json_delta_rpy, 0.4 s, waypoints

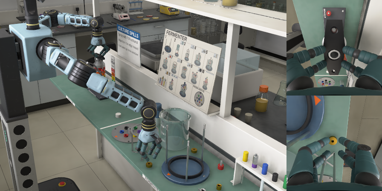R 311 -679 66, 0 0 -100, -100 1 0, 18, tips 18 -17 131, 19 17 131, -19 17 131, -19 -17 131. L 485 200 243, 0 0 -100, 100 -1 0, 31, tips 18 23 109, 19 -24 110, -19 -24 110, -19 23 110. Base. Camera -375 -1780 925, 47 78 -41, 86 -52 0

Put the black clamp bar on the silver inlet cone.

{"right": {"position": {"x": -0.2, "y": 0.2, "z": 0.3}, "index": {"index_x": 0.0, "index_y": 0.3, "index_z": 0.1}, "middle": {"middle_x": 0.0, "middle_y": -0.2, "middle_z": -0.7}, "ring": {"ring_x": 0.0, "ring_y": 0.9, "ring_z": -0.6}}, "left": {"position": {"x": 0.0, "y": 0.0, "z": -22.0}, "rotation": {"roll": 0.2, "pitch": 0.0, "yaw": 0.1}, "grip": 0.14, "thumb": {"thumb_x": 0.0, "thumb_y": -7.8, "thumb_z": -3.9}, "index": {"index_x": 0.0, "index_y": 10.2, "index_z": -5.3}, "middle": {"middle_x": 0.0, "middle_y": 10.1, "middle_z": -5.2}, "ring": {"ring_x": 0.0, "ring_y": -9.8, "ring_z": -5.8}}, "base": {"forward": 0.0, "left": 0.6, "turn_left": 0.0}}
